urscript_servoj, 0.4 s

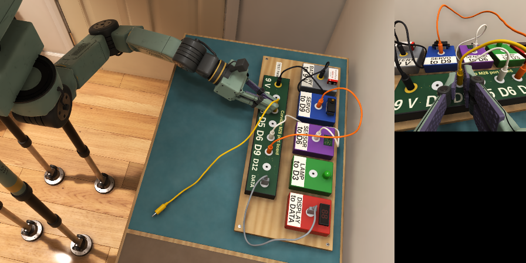R joints -92 68 74 128 124 52 -27, 772 160 919, 91 -16 -38, -15 -99 5, 11. Torso joints 569. Base. Camera 712 -429 1786, -11 47 -88, 98 21 -1
servoj([-1.5970, 1.1823, 1.2894, 2.2295, 2.1624, 0.9105, -0.4695])
rq_move(232)
set_torso([0.569])
set_base([0.000, 0.000, 0.0000])

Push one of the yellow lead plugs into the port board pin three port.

servoj([-1.5989, 1.1942, 1.2942, 2.2294, 2.1599, 0.9054, -0.4775])
rq_move(200)
set_base([0.000, 0.000, -0.0002])
